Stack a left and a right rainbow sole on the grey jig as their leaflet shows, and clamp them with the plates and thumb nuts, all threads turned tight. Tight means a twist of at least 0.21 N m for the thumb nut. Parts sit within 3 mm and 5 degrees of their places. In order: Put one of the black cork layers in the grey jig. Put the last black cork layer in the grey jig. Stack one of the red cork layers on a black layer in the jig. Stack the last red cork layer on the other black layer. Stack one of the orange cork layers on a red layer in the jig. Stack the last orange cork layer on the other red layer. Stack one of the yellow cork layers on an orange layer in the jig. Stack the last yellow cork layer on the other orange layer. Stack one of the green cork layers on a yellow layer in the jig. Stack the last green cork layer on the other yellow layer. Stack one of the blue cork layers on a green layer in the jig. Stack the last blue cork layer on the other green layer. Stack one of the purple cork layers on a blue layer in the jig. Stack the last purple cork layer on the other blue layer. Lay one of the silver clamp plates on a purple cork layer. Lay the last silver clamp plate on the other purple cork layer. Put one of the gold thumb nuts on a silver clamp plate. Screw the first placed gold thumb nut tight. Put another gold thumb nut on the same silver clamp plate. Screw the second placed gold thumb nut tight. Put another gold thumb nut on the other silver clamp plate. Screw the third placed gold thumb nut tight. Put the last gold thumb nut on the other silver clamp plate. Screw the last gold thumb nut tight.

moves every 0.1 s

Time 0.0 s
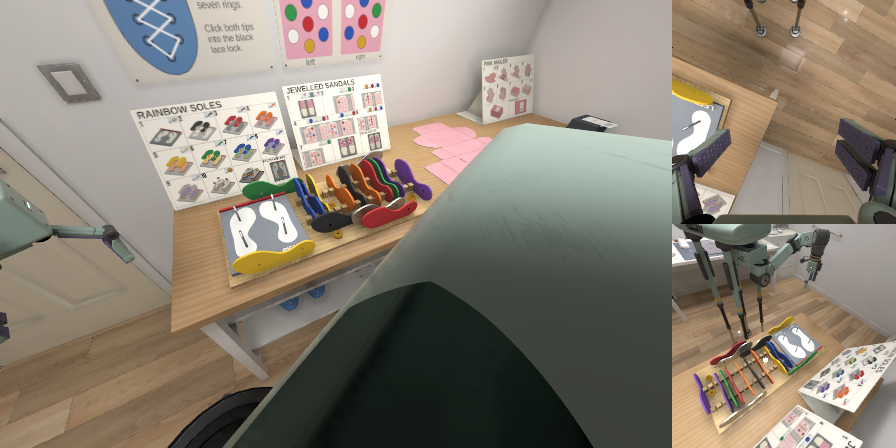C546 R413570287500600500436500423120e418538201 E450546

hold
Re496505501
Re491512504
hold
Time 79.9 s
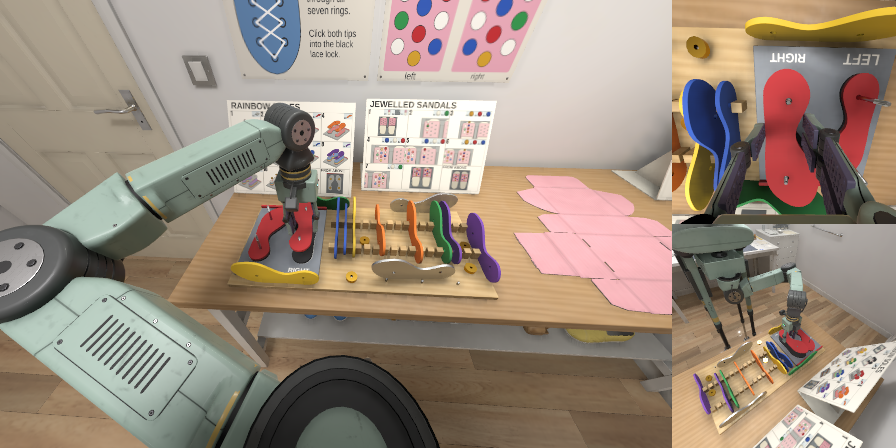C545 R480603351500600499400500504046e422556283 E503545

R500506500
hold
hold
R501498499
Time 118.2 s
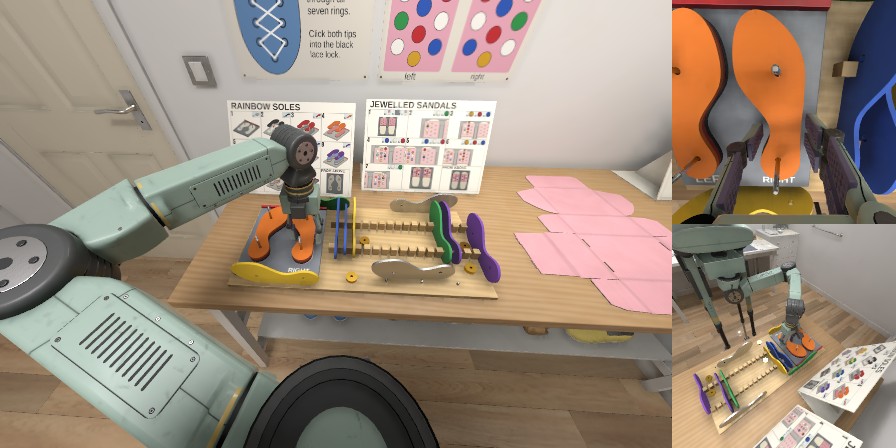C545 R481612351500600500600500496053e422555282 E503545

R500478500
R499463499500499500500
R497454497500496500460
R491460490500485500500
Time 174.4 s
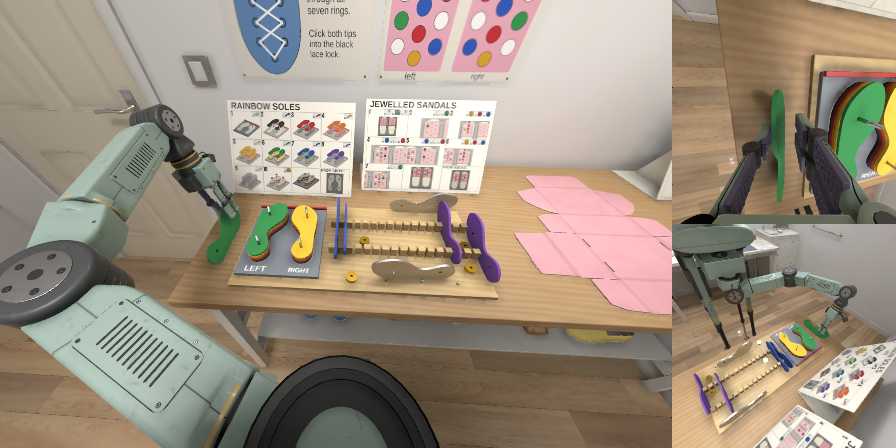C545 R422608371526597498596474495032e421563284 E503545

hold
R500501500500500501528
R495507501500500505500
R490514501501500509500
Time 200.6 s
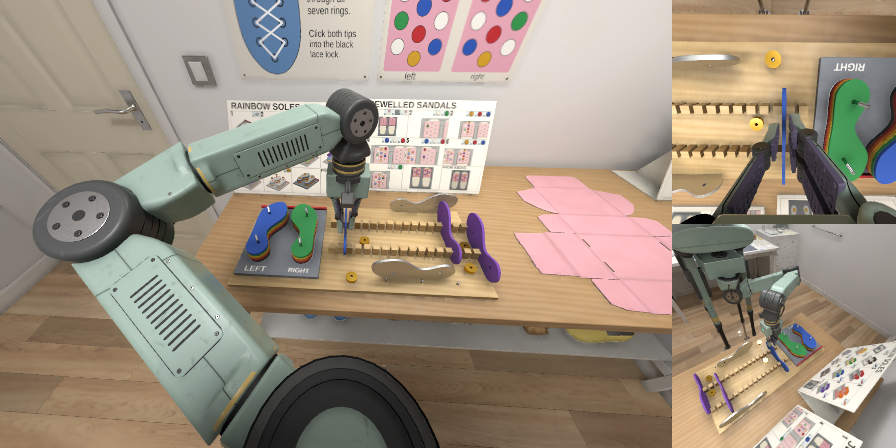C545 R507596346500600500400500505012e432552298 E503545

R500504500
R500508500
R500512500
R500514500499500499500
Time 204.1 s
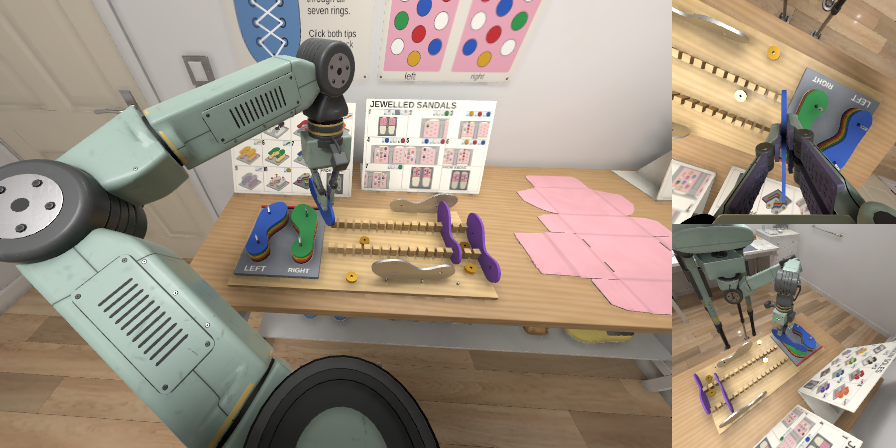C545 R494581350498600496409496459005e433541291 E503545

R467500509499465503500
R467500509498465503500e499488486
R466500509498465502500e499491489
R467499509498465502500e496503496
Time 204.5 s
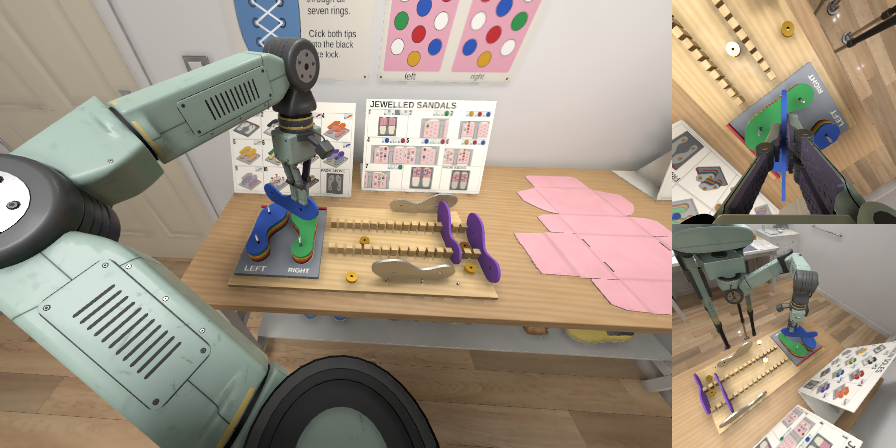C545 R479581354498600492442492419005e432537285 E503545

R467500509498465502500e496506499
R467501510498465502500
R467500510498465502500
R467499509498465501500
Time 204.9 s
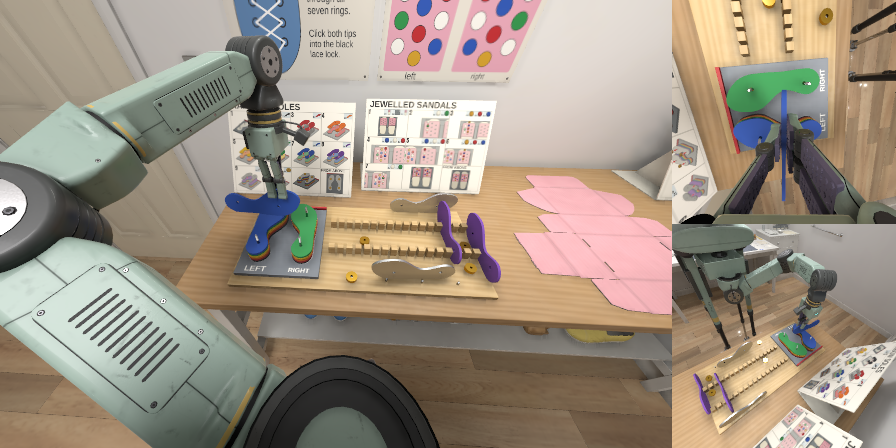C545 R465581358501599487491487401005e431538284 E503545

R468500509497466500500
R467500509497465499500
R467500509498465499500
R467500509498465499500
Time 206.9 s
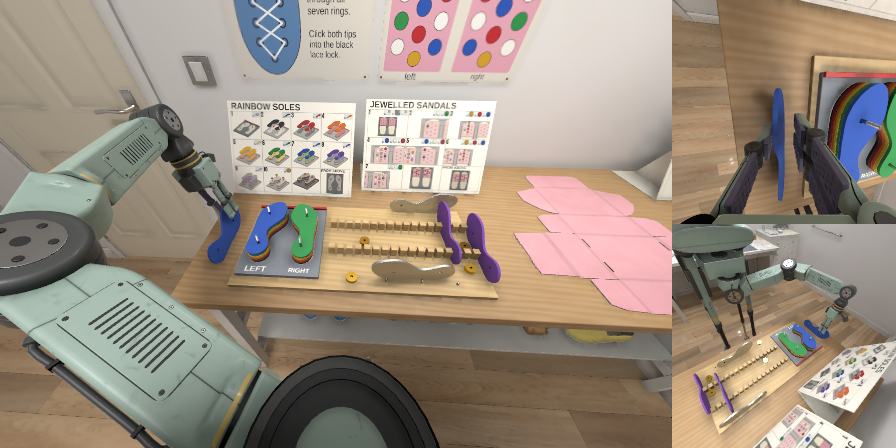C545 R422608371526597499596474495029e424551283 E503545

hold
R499501500500500501528
R495507500500500505500
R490514500500500510500
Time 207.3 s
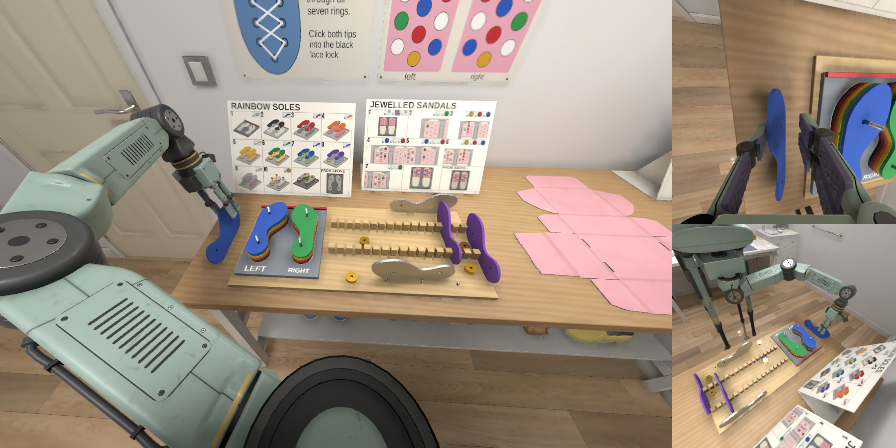C545 R421609371523597499597477495041e424551283 E503545

R487520500501500513500
R486522499501501514500
R491518490501502513500e496496487
R499511480501504509500e491499476
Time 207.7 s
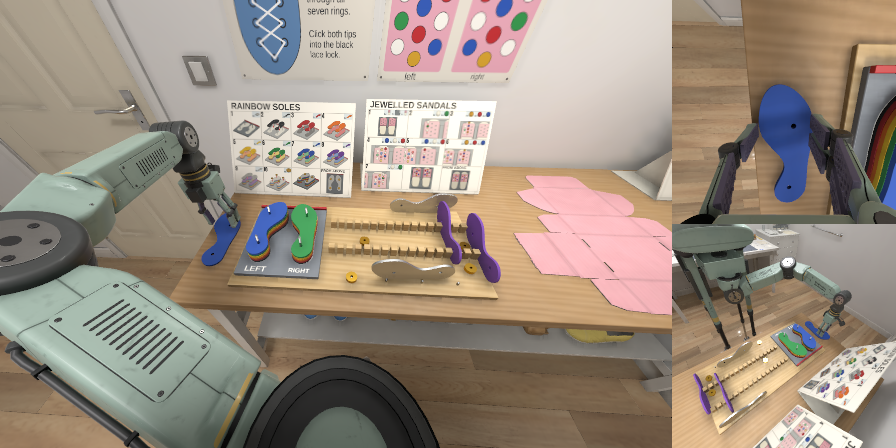C545 R416617369504600499600496493064e423549280 E503545

R506503468501506505500e485506465
R511498463500507502500e486505462
R510497469500506500500
R508498478499504499500
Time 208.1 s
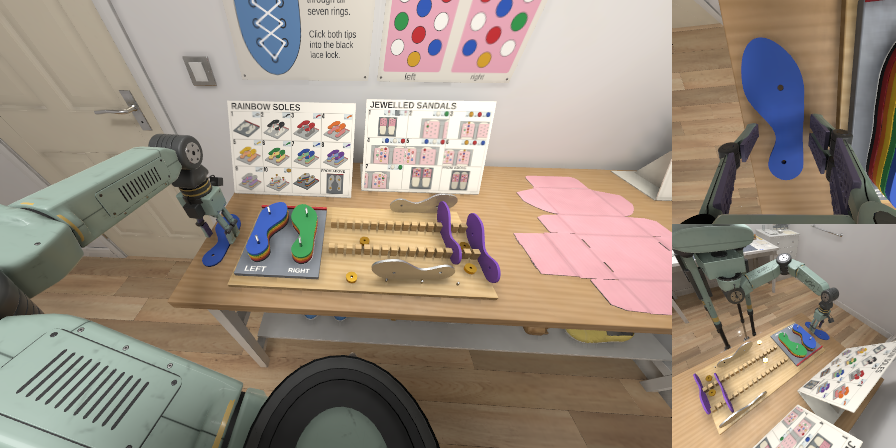C545 R419618356499600501599501485064e418550265 E503545

R504499488499502499500
R502499496
hold
hold
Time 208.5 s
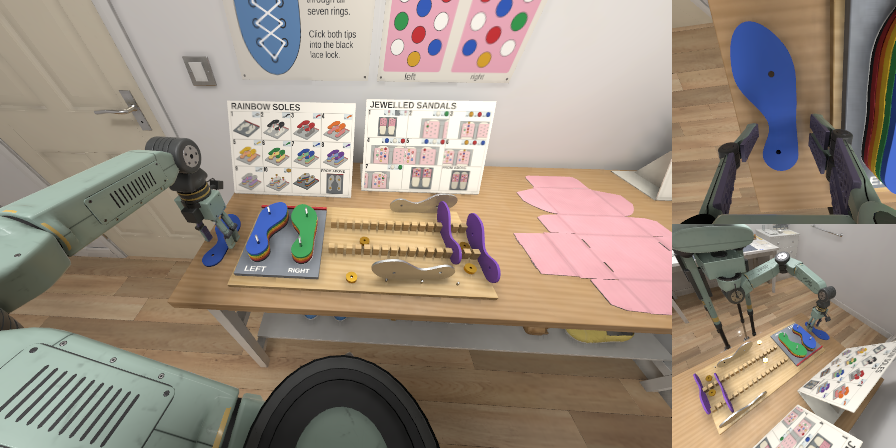C545 R421617353500600500599500483064e418550263 E503545

hold
R498504501500497500500
R497508501500494500500
R498510501500495500500
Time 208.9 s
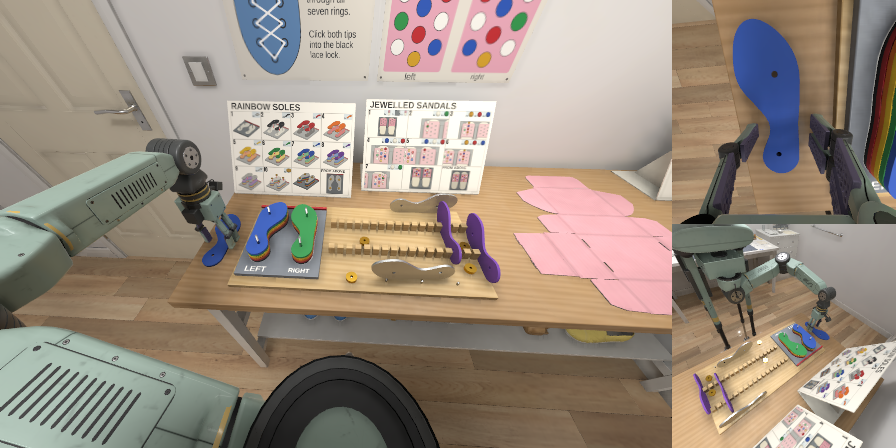C545 R420619353500600500599500487064e418550263 E503545

R499509500500497500500
R500506500
hold
hold
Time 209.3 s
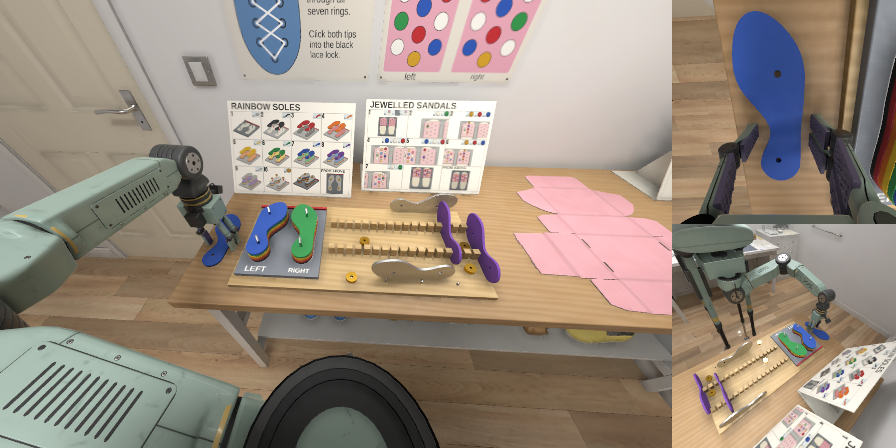C545 R420621353500600500599500490064e417551263 E503545

R500500500500500500460
R500500500500500500460
R500500500500500500460
R500500500500500500460
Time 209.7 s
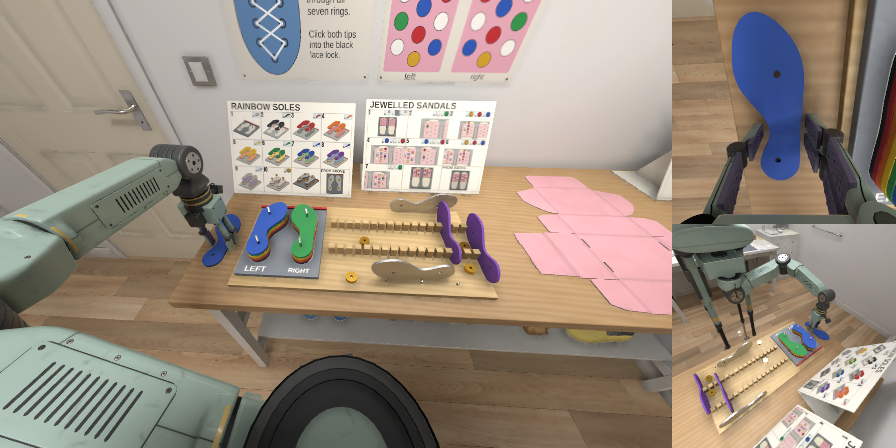C545 R420621353500600500599500490048e417551263 E503545

R499500500500500500460
R499501500500500500460
R500501500500500500490
R500501500500500500490
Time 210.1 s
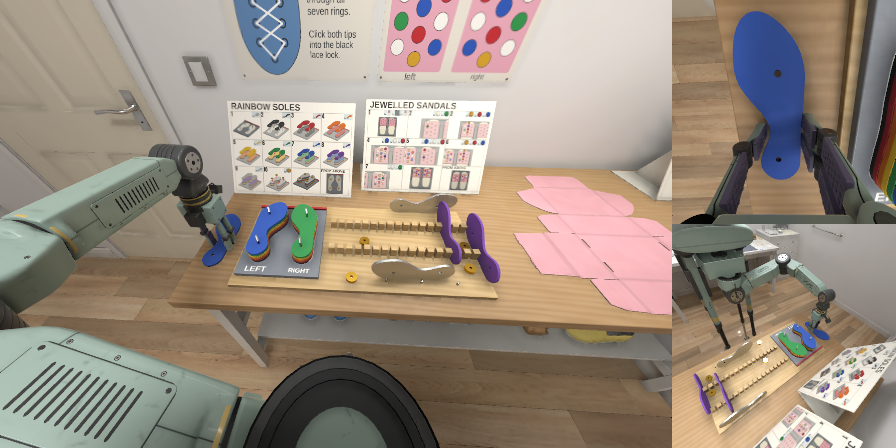C545 R420621353500600500599500490043e417551263 E503545

R500501500500500500490
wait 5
R500491500
R500479500
R500461500e501497498
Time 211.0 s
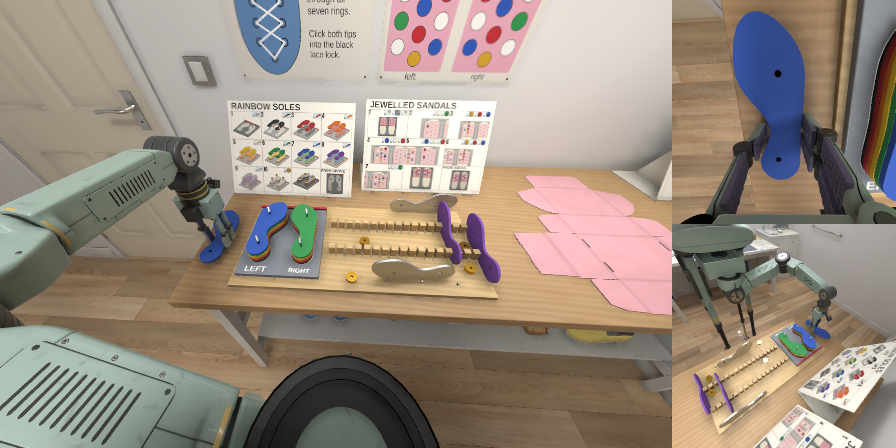C545 R420615353500600500599500490043e418549263 E503545

R502451500e503493499
R513451499e504491502
R529458499e504492505
R545475499499499500500e504493506
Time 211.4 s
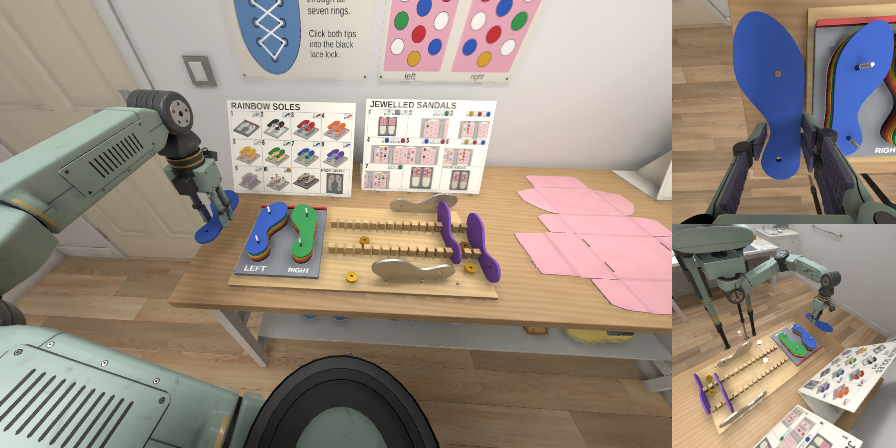C545 R428596353500600500599500490043e419546263 E503545

R557492499
R562500499500498500500e503498511
R564500499e501506516
R562500498500498499500e504504520
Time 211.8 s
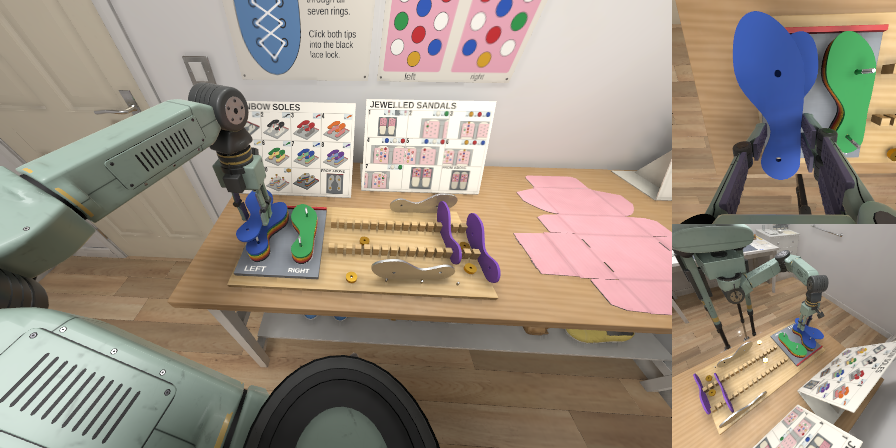C545 R454595352499600501600501492043e421545268 E503545

R561501498
R560501498500499499500e509500526
R553501499500499499500e507507528
R536505499e504508520
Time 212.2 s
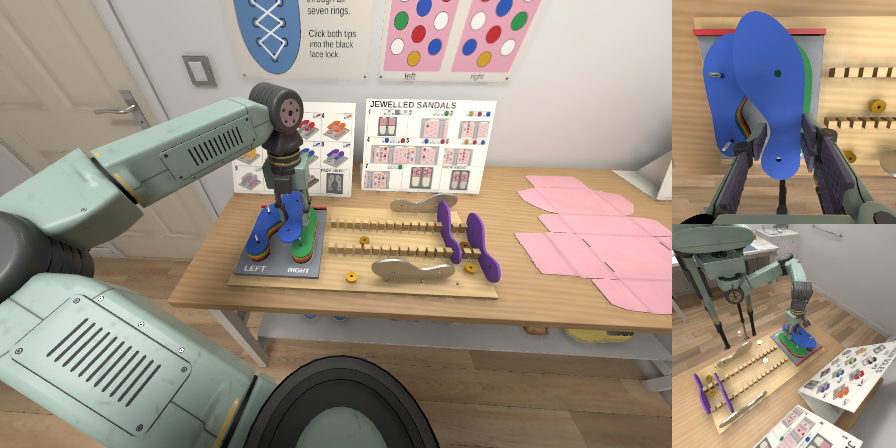C545 R477595352499600500600501494043e424545278 E503545

R520510499e502507512
R508507500
R502503500
hold
hold
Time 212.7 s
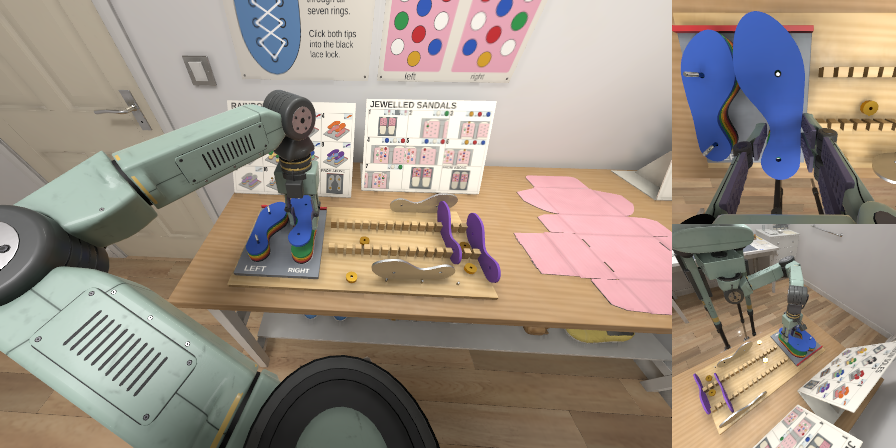C545 R481598351500600500600500494043e425547281 E503545

hold
R500504500500499500500
R500508500
R500511500
R500511500
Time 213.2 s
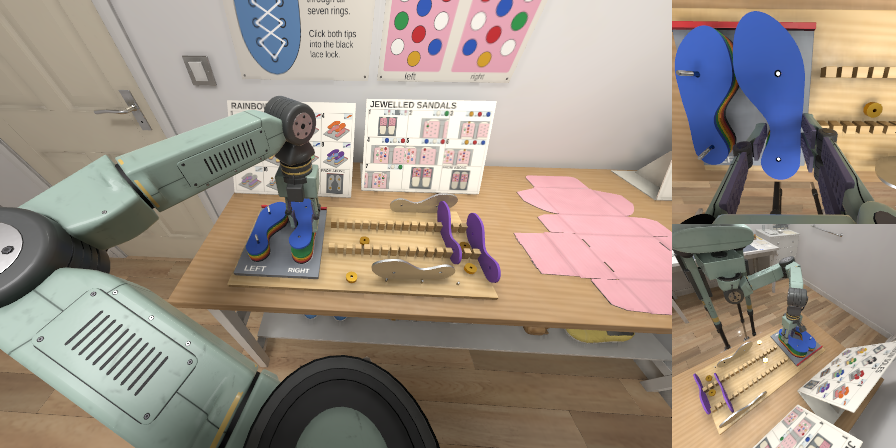C545 R481601351500600500600500495043e424548281 E503545

R500512500
R500510500
R500506500
R500502500
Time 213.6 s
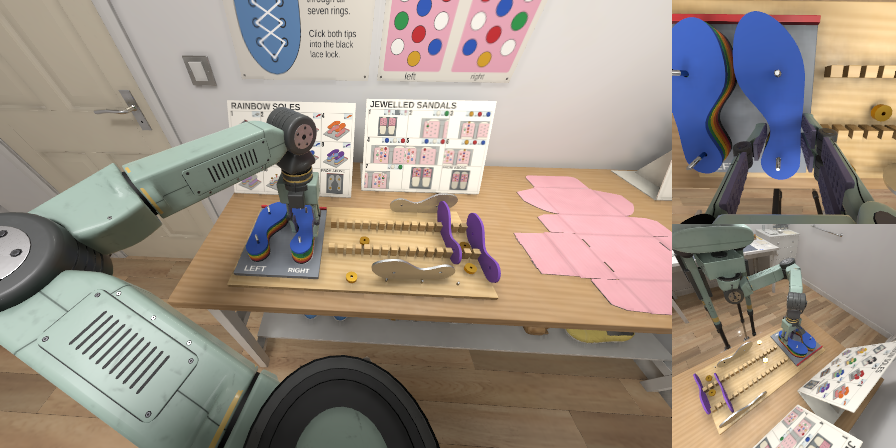C545 R481605351500600500600500495043e424550282 E503545

hold
hold
R500505500
R500510500
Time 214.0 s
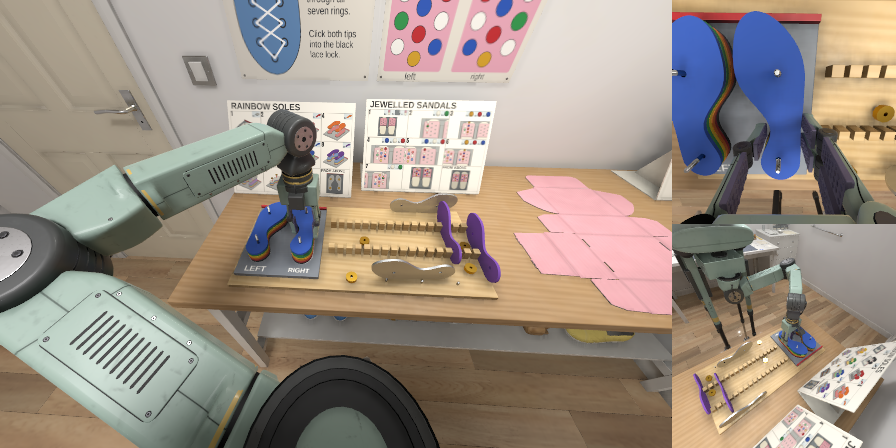C545 R481606351500600500600500495043e423550282 E503545

R500508500
hold
hold
R500501500500500500510
hold
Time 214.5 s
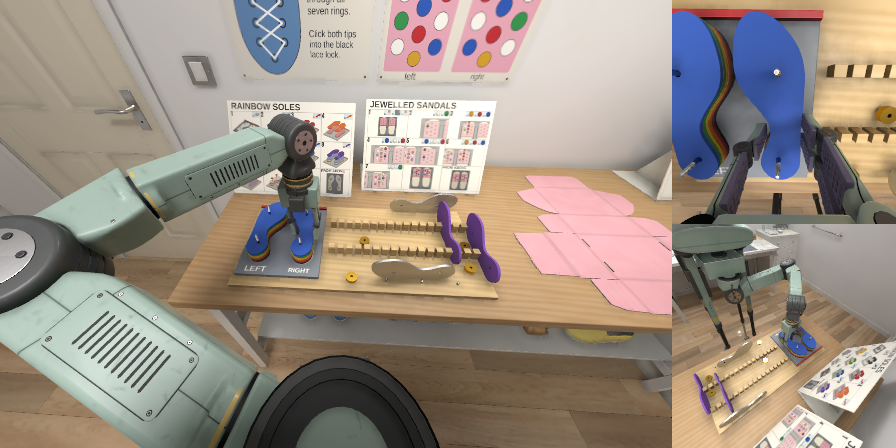C545 R481607351500600500600500495044e423551282 E503545

hold
hold
hold
hold
R500490500
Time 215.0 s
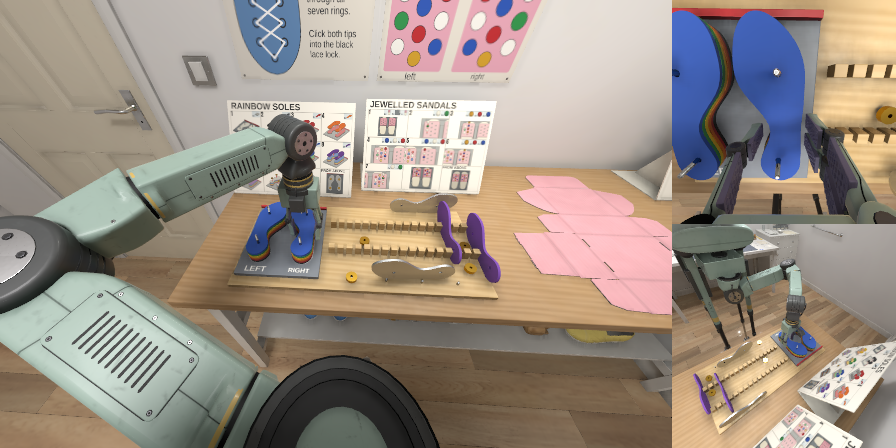C545 R481608351500600500600500495053e423551282 E503545

R501478500500500500460
R508464501500500500460
R519458504500500500460
R537471507500500500463
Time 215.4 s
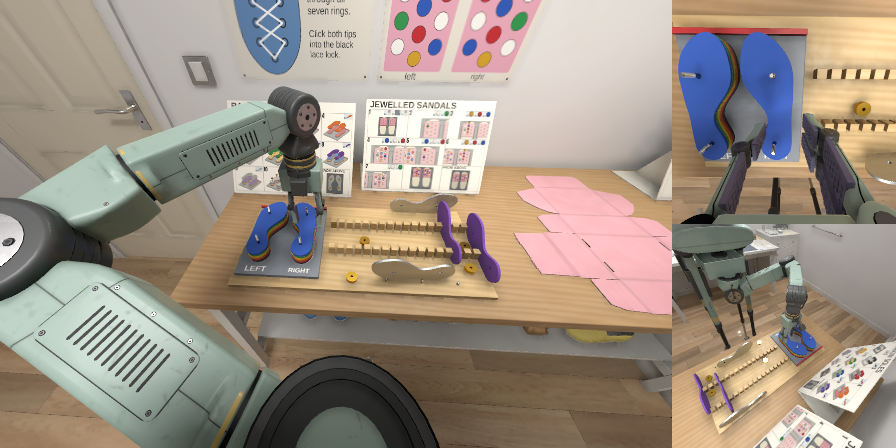C545 R484594352500600500600500495042e427545283 E503545

R554488510e524499541
R563499511e529505548
R565501511e535500546
R563500510
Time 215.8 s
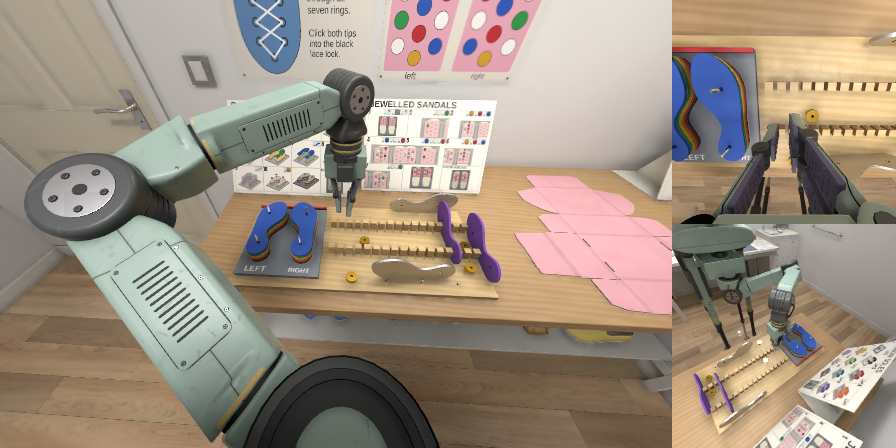C545 R509591356500600500600500495012e439543301 E503545

R563499510e541501541
R563500511e544509542
R564501512e548507538
R562501511
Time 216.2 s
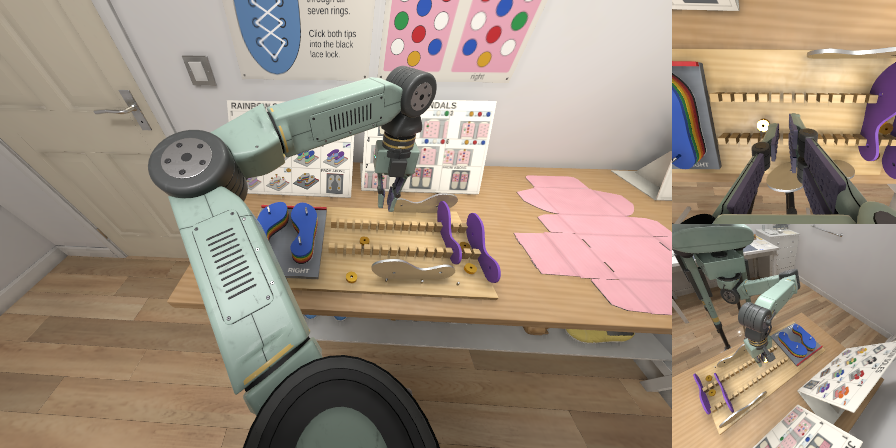C545 R536591361500600499600500495012e458545318 E503545

R564500511
R562500511
R563500511
R558502511501501500500
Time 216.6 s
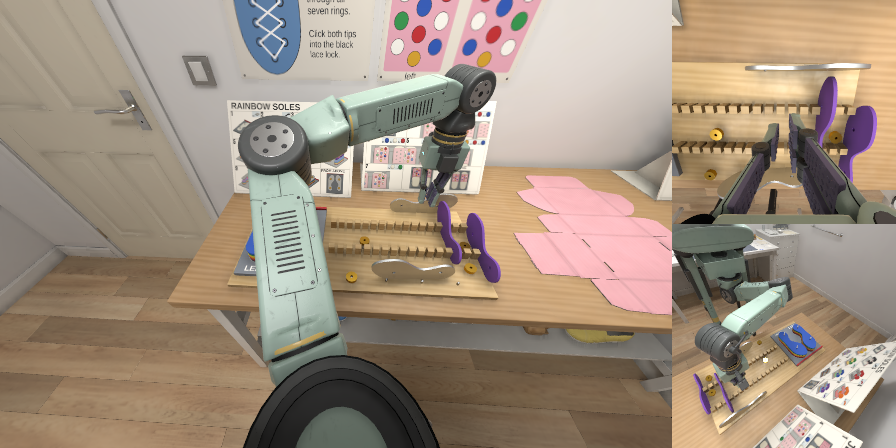C545 R563591365500600499600500495012e482544328 E503545

R551505510
R534511507
R516515503
R503511502
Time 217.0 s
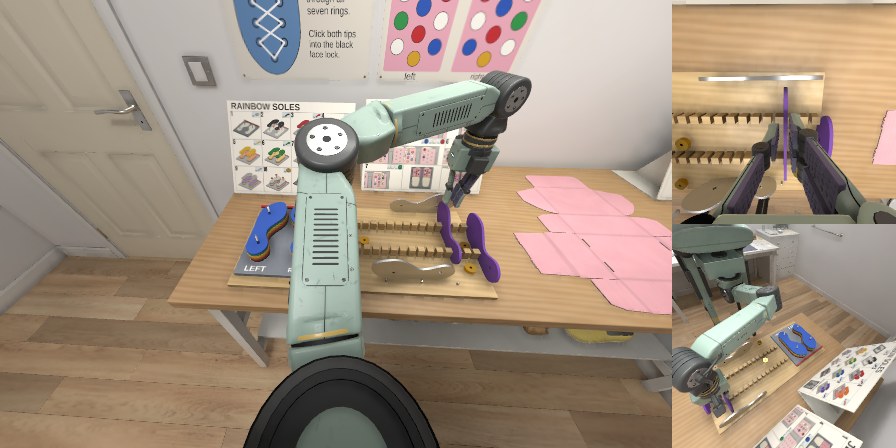C545 R578594368499600499600501494012e497547331 E503545

hold
R500500501
R500500500
hold
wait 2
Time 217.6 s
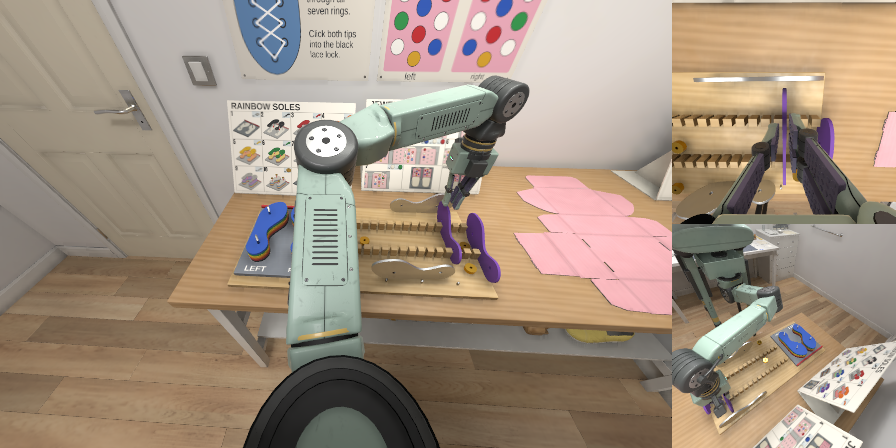C545 R578596368500600500600500494012e497547331 E503545

hold
R500504500
R500508500
R500512500
R500514500
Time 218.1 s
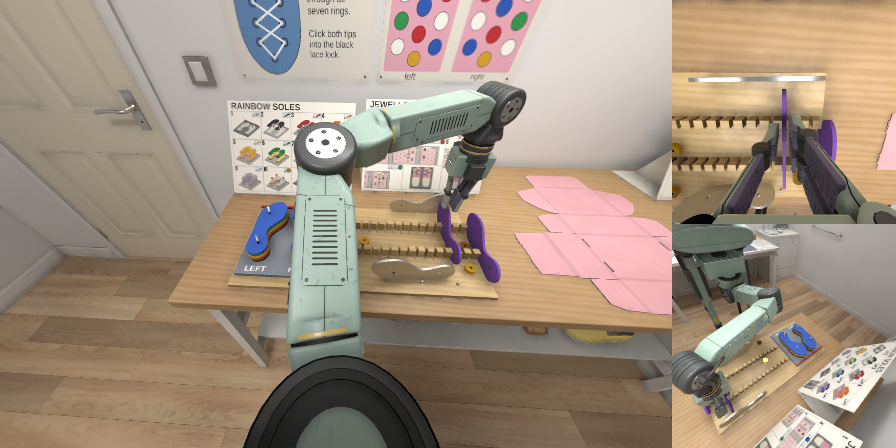C545 R579599368500600500600500494012e497548332 E503545

R500513500
R500511500
R500506500
hold
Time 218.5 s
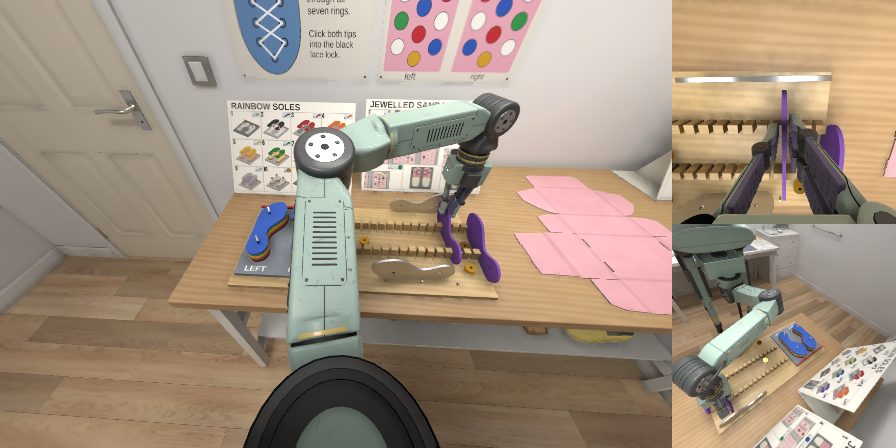C545 R579604368500600500600500494012e496550332 E503545

R500500500
R500500500500500500488
hold
hold
hold
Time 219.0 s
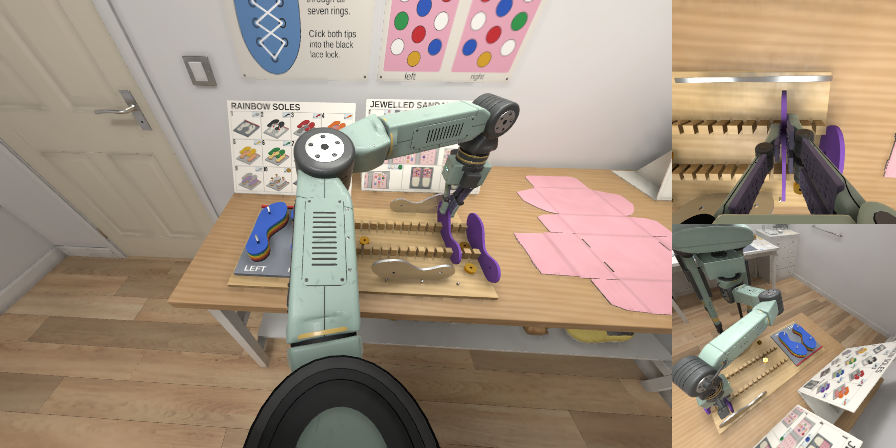C545 R579604368500600500600500494006e496550332 E503545

hold
hold
hold
hold
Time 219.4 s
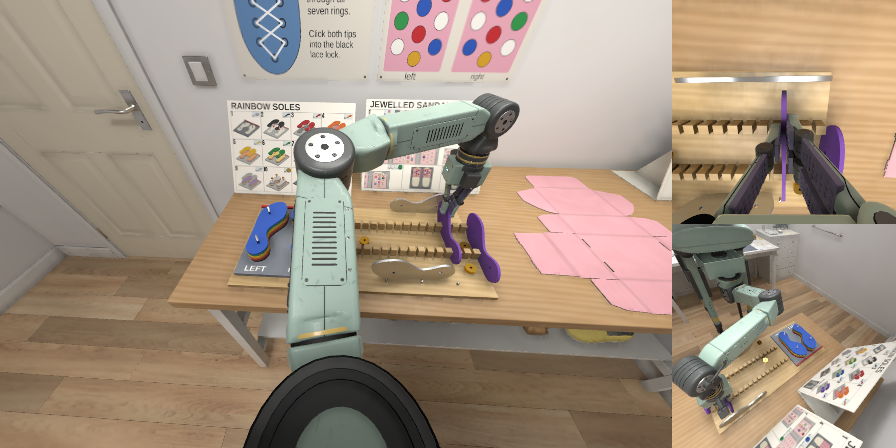C545 R579604368500600500600500494005e496550332 E503545

R500492500
R500483500
R500473500
R500468500
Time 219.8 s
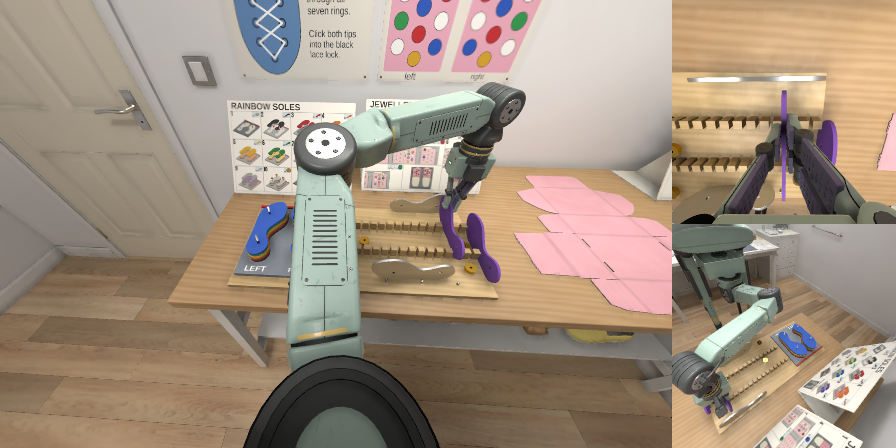C545 R579597368500600500600500494005e497548331 E503545

R500465500
R500466500
R500472500
R500482500
